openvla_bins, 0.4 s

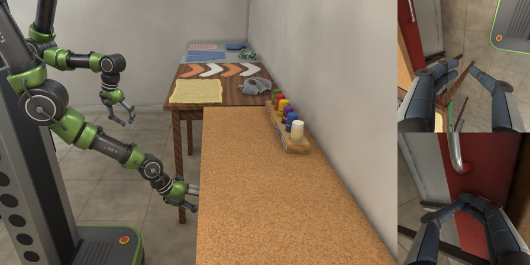R 34 234 968, 95 30 11, 32 -84 -44, 0, tips 0 -7 144, 12 0 143, -12 0 143. L -295 -47 1189, 40 83 40, -92 34 22, 19, tips 0 19 145, 12 -17 146, -12 -17 146. Base. Camera 1369, -2 -89 -45

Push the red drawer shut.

128 128 128 128 128 128 0 128 140 121 128 119 123 128 118 123 128 128 128 128 128 128 38 128 128 128 128 128 128 128 128 128 128 128 128
